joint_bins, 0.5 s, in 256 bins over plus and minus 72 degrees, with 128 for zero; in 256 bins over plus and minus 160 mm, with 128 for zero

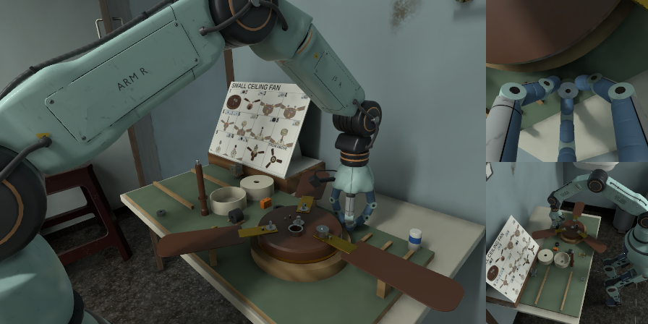R joints 18 48 75 4 48 -34, 551 -187 796, -1 0 -100, 97 24 -1, 20, tips 0 -17 146, 17 10 146, -16 9 146. Torso joints 239. Base. Camera -77 -395 1198, 72 60 -35, 62 -78 -8

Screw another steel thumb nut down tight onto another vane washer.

126 114 137 127 132 61 10 128 130 127 126 126 126 131 127 127 128 128 128 128
